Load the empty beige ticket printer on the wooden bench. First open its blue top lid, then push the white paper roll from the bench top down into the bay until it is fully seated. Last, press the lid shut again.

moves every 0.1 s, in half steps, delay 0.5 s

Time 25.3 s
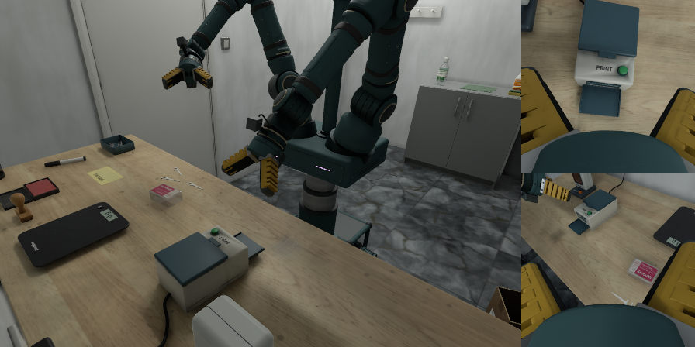C528 R444549487508536407400500491087e492481575 L493580395448568448430500571087e574490448

hold
hold
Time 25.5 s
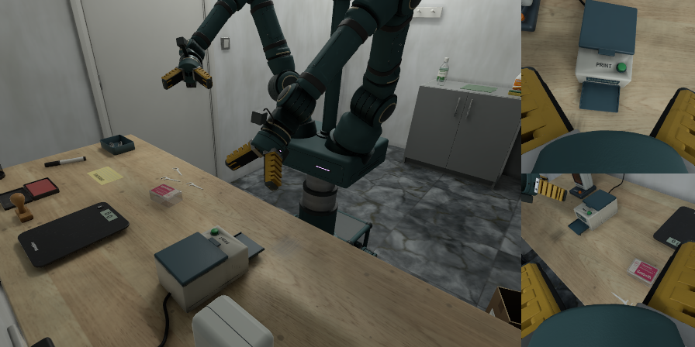C528 R444549486508536407400500491087e492481575 L494578396447567448430500571087e576488449

hold
hold
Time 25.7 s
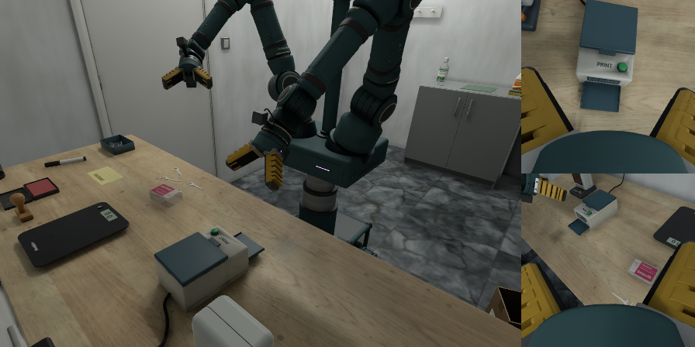C528 R444549486508536407400500491087e492481575 L495579396447567448430500571087e576489449

hold
hold
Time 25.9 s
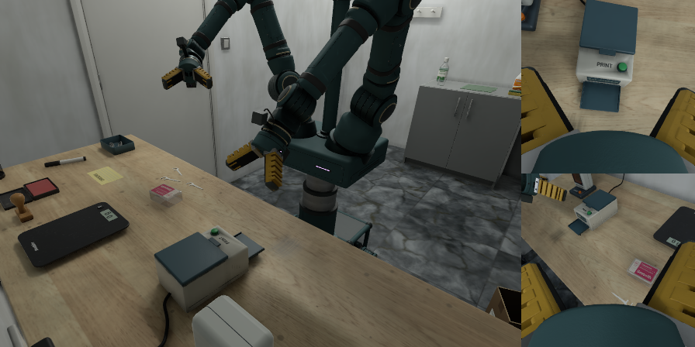C528 R444549486508536407400500491087e492481575 L495579396447567448430500571087e576489449

hold
hold
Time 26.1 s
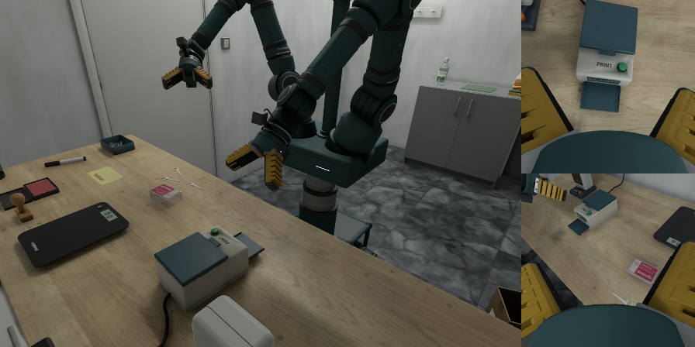C528 R444549486508536407400500491087e492481575 L495579396447567448430500571087e576489449

hold
hold
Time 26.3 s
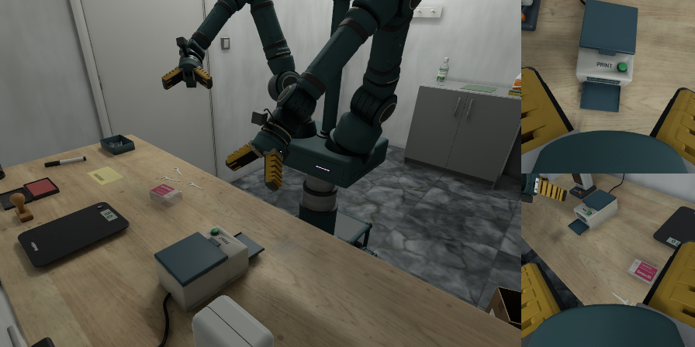C528 R444549486508536407400500491087e492481575 L495579396447567448430500571087e576489449

done
